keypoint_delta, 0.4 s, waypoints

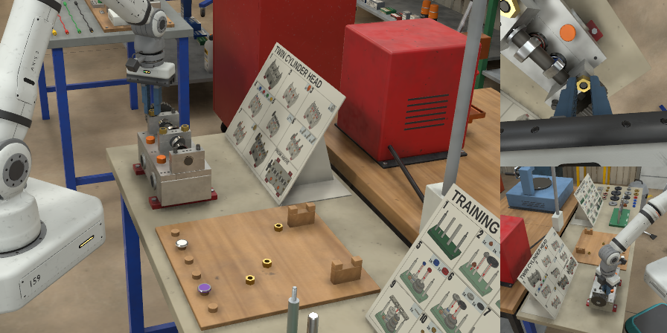R -229 721 1707, 0 100 0, -96 0 28, 16. Base. Camera 871, 1 46 89, 100 -2 0

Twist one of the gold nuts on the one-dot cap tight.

R500500500514500496485500504 B500500500
